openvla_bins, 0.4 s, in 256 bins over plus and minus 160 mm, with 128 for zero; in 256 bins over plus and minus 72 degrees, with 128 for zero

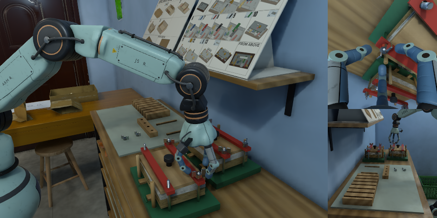R 102 162 640, 13 92 37, -48 -26 84, 49, tips 0 -31 147, 30 18 147, -27 15 147. Base. Camera 513, -4 -94 -35

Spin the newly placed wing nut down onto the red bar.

120 129 129 128 127 130 83 128 128 128 127 127 128 128 128 128 128 128 128
